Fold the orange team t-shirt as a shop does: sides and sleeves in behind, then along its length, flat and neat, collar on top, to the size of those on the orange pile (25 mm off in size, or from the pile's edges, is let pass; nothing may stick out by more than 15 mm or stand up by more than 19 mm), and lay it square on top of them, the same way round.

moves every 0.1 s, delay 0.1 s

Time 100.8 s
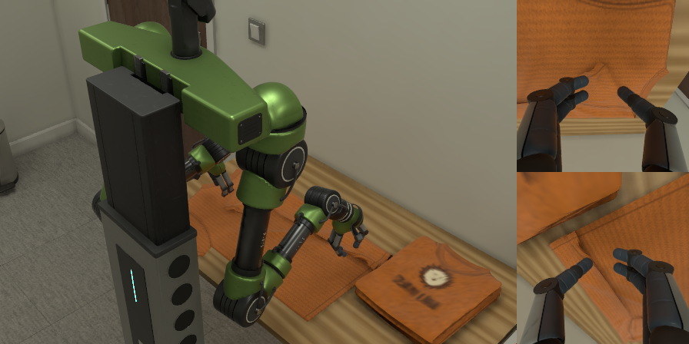C535 R565804586512599512409516463028t500477646i512522646m488522646e488777510 L470805661519597517443496582040t500529645i512472647m488472647e399772592

L496498497 B461502501
B453502501
B446502501
B440502501
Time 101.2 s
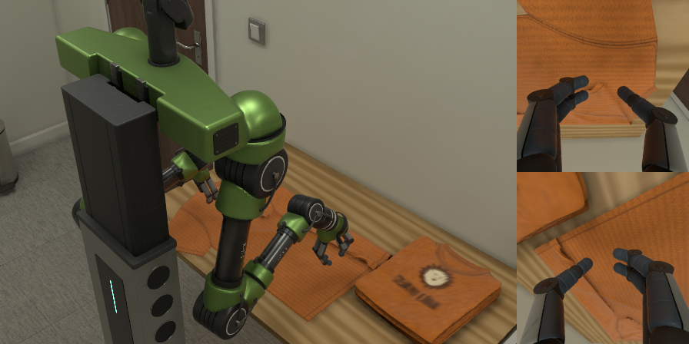C535 R552803575513598512409516462028t500477646i512522646m488522646e475777499 L457805651519597517443496582040t500529645i512472647m488472647e386772581

B436503502
B434503502
B434503502
B435503502
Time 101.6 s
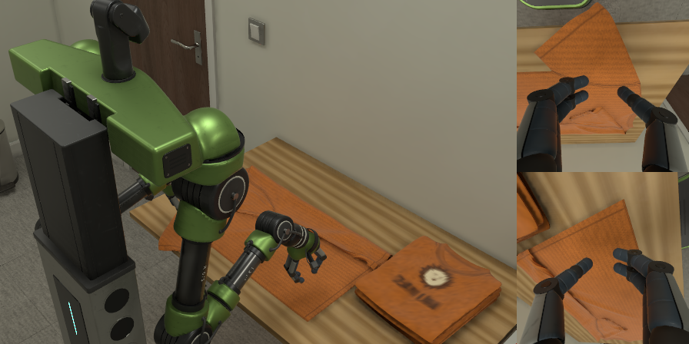C535 R530804558513598512409516462028t500477646i512522646m488522646e454777482 L435805633519597518442496582040t500529645i512472647m488472647e365772563

B437503502
B441503501
B446502501
B453502501
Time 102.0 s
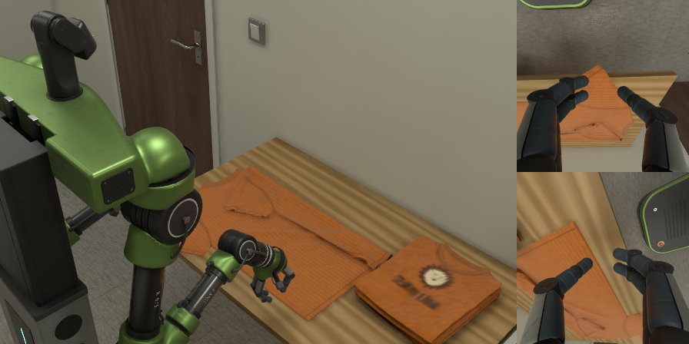C535 R508803541513598512409516462028t500477646i512522646m488522646e433777464 L413805615519597518442496581040t500529645i512472647m488472647e343772545

B462502501
B471501501
B480500501
B491500500
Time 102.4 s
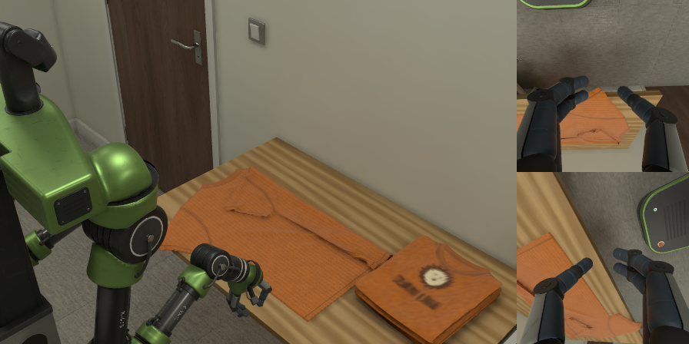C535 R495803529513598512409517461028t500477646i512522646m488522646e420777453 L398804604519597518442496581040t500529645i512472647m488472647e329772533

hold
hold
hold
hold
